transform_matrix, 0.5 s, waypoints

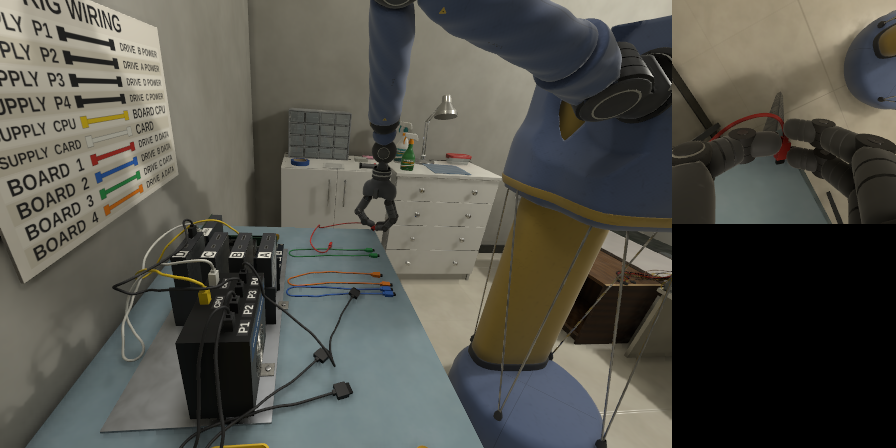R -145 -673 805, -2 2 -100, 46 89 1, 3, tips 0 -14 158, 15 9 160, -15 14 159. Base. Camera 787 -902 1231, -91 9 -41, 7 100 7
matrix: -0.886 0.463 -0.019 -0.145 0.463 0.886 0.021 -0.673 0.026 0.009 -1.000 0.805; gripper: 0.003; thumb: 0.000 -0.014 0.158; index: 0.015 0.009 0.160; middle: -0.015 0.014 0.159
base: 0.000 0.000 0.000

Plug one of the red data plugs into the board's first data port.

matrix: -0.886 0.464 -0.022 -0.146 0.464 0.886 0.022 -0.673 0.030 0.009 -1.000 0.805; gripper: 0.000; thumb: 0.000 -0.013 0.158; index: 0.015 0.007 0.159; middle: -0.015 0.011 0.160
